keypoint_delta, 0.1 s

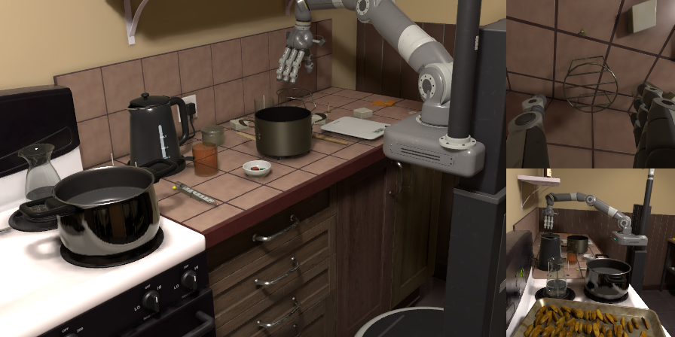R 153 508 2278, -11 99 7, -56 0 -83, 152, tips 0 -92 176, 30 90 178, 0 90 178, -30 90 178. Base. Camera 1575, -2 37 93, 100 5 0

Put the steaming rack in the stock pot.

R498500502498499503499501503t500500500i500500500m500500500r500500500 B500500500
